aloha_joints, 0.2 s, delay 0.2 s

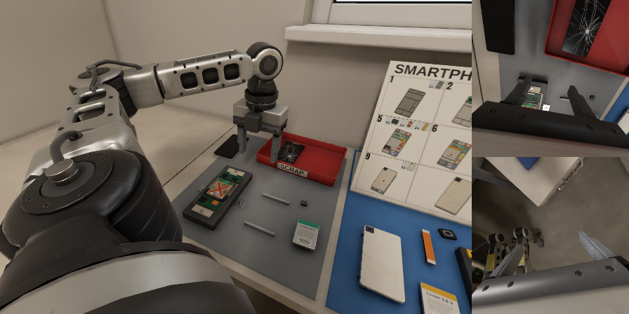R joints -46 86 74 122 103 -115 31, 283 -402 146, 0 0 -100, 0 -100 0, 110. L joints 100 91 -91 107 92 -98 48, 346 461 70, 1 1 -100, 53 -85 0, 72. Torso joints 243. Base. Head 62 34. Camera 81 78 373, 39 73 -56, 88 -47 0
[1.742, 1.590, -1.593, 1.869, 1.603, -1.706, 0.843, 0.66, -0.800, 1.496, 1.289, 2.133, 1.800, -2.009, 0.547, 1.00, 0.243, 0.000, 0.000, 0.000, 1.082, 0.600]

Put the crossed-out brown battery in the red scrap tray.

[1.795, 1.855, -1.598, 2.184, 1.625, -1.759, 0.918, 0.66, -0.799, 1.497, 1.290, 2.132, 1.801, -2.010, 0.547, 1.00, 0.243, 0.000, 0.000, 0.000, 1.082, 0.600]
